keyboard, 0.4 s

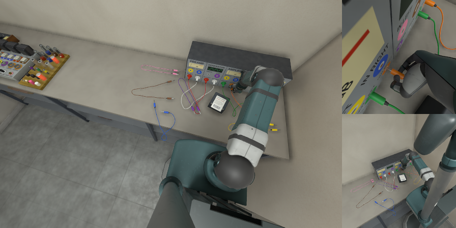R 481 867 612, -43 77 48, 80 57 -20, 2, tips 21 35 106, 18 58 107, 7 45 63. Base. Camera 1756, 0 91 41, 100 0 0

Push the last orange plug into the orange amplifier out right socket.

> d1 w2 x2
